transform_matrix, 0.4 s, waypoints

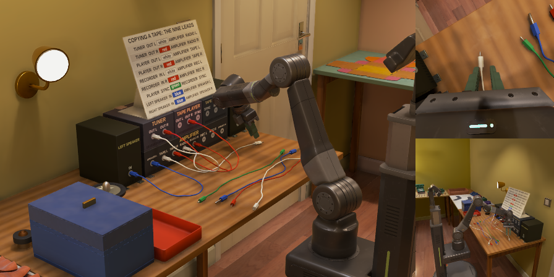R 554 -256 854, -17 -39 -90, -91 41 0, 21. Base. Camera -775 1728 1738, 58 -74 -35, -79 -62 -1
matrix: -0.370 -0.913 -0.174 0.554 -0.825 0.409 -0.390 -0.256 0.427 -0.001 -0.904 0.854; gripper: 0.021
base: 0.000 0.000 0.000

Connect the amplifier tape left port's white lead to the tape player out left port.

matrix: -0.198 -0.974 -0.113 0.558 -0.847 0.228 -0.481 -0.276 0.494 0.001 -0.870 0.849
